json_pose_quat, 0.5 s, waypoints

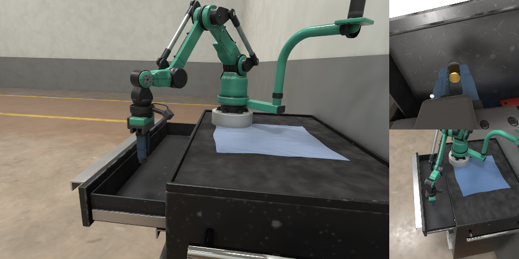R 375 63 98, 1 0 -100, -71 -71 0, 14. Camera 611 577 316, -59 -76 -27, -80 60 3
{"arm": {"position": [0.375, 0.063, 0.098], "rotation": [0.000, -0.923, 0.384, -0.005], "gripper": 0.014}}

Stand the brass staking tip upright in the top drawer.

{"arm": {"position": [0.377, 0.061, 0.033], "gripper": 0.000}}
